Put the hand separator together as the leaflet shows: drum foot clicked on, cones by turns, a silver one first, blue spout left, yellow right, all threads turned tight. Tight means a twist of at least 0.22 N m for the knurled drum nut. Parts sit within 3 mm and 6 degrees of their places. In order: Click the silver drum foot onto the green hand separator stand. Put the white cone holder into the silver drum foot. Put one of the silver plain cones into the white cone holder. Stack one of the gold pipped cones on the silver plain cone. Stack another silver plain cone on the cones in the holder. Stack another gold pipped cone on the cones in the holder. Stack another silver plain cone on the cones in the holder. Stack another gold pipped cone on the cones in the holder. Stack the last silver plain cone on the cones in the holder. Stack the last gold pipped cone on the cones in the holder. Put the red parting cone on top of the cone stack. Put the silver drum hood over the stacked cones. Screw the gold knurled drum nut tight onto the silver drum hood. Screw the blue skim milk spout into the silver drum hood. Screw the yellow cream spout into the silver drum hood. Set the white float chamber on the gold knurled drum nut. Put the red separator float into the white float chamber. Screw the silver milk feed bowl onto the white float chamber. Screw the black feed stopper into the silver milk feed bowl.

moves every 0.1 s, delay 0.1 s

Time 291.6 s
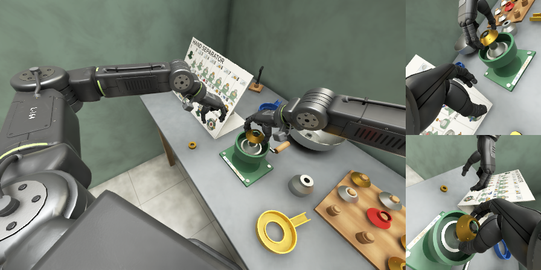C551 R543602336500600500444500583055t513506604i520574605m505574605r492535550l482534545e607543263 L509604355500600500402500479046t512490605i520432605m505431605r492466555l482467550e416555327 E528550

R500504499
R500509498500500499500
R501511498
R501511498501500498500
R500512498
R500515498
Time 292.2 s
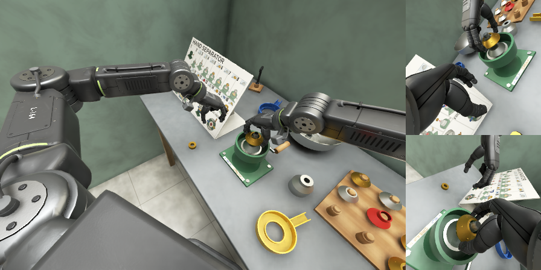C551 R544606336502600500444501583055t513506604i520574605m505574605r492535550l482534545e606545263 L509604355500600500402500479046t512490605i520432605m505431605r492466555l482467550e416555326 E528550

R500516498
R501516499
R500514499
R500511499500500500500t499507500
hold
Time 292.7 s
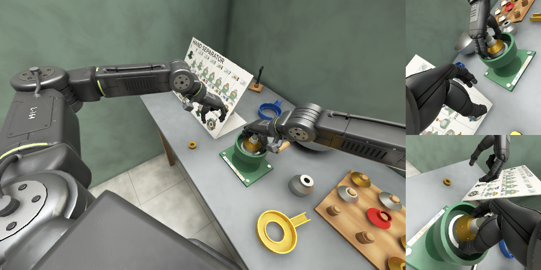C551 R544613336503600501444501583055t513506604i520574605m505574605r492535550l482534545e606549264 L509604355500600500402500479046t512490605i520432605m505431605r492466555l482467550e416555326 E528550

hold
hold
hold
Rt501504500i500498500m500498500
R500500499500499500500t501500500i500500501m500499500
Rt500499500i500501500m500501500
